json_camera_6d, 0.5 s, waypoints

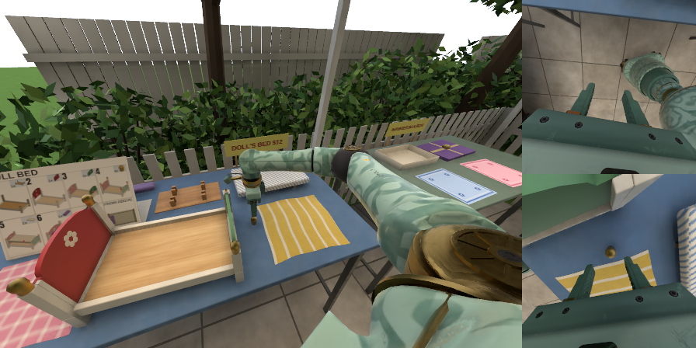R -31 131 681, 1 83 56, -15 -56 82, 54. L -430 286 98, 0 83 56, 98 -10 15, 50. Base. Head -39 35. Camera 1394, 0 -82 -57
{"right": {"position": [-0.031, 0.131, 0.681], "rotation": [-0.988, 0.092, -0.120, -0.151, -0.557, 0.817], "gripper": 0.054}, "left": {"position": [-0.430, 0.286, 0.098], "rotation": [-0.177, -0.555, 0.813, 0.984, -0.099, 0.147], "gripper": 0.050}, "base": [0.000, 0.000, 0.000], "head": [-0.674, 0.607]}

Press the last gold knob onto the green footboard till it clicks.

{"right": {"position": [-0.031, 0.143, 0.697], "rotation": [-0.998, 0.037, -0.041, -0.055, -0.569, 0.820], "gripper": 0.056}, "left": {"position": [-0.431, 0.287, 0.098], "rotation": [-0.177, -0.557, 0.812, 0.984, -0.096, 0.149], "gripper": 0.050}, "base": [0.000, 0.000, 0.000], "head": [-0.673, 0.608]}
